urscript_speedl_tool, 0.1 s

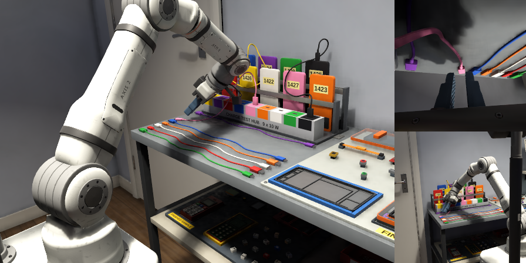R -47 335 1152, -65 71 27, -39 -1 -92, 15. Base. Camera 1152, -2 34 94, 100 7 0

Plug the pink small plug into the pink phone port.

speedl(in_tool([-0.002, -0.003, 0.003, 0.02, -0.06, 0.04]), a=5)
rq_move(221)
set_base([0.000, 0.000, 0.00])
